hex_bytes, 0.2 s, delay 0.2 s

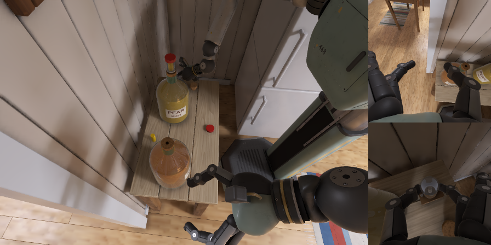R -43 792 796, -68 67 30, 39 -1 92, 31, tips 0 -25 145, 23 95 136, 0 24 146, -23 95 136. L 19 382 57, -82 57 6, 7 0 100, 60, tips 0 40 145, 23 -102 129, 0 -38 146, -23 -103 129. Base. Camera 888, 0 85 53, 100 0 0

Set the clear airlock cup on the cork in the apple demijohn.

8BE7FD752800800800DF78008008008007D082A8008008008007D082A80080080080080080083D800800800800800800800800800800800800800800800
